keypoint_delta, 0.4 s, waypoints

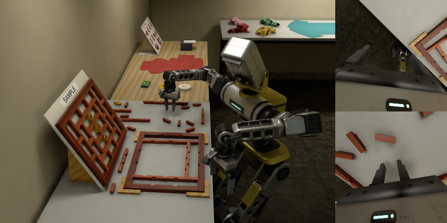R -4 970 1820, 0 100 0, -93 0 36, 32. L 184 849 1011, 0 100 0, -42 0 91, 110. Base. Camera 1028, -1 48 88, 100 2 0

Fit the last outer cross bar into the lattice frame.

R487500567486499480517499524 L500500500 B500500500
